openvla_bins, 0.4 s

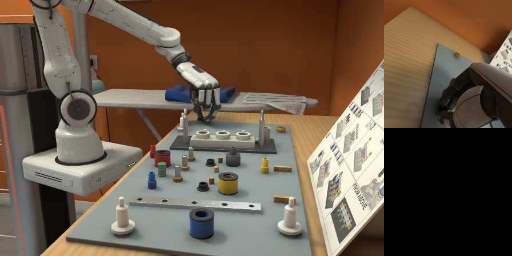R 44 -43 1248, 1 97 26, 86 12 -49, 10, tips 22 50 176, 34 81 178, 9 82 178, -14 57 90, -30 57 80. Base. Camera 320, -1 -97 -26

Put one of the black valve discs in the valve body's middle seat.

138 125 64 128 126 127 0 128 128 128 128 129 128 128 128 128 128 129 125 127 129 126 128 128 128
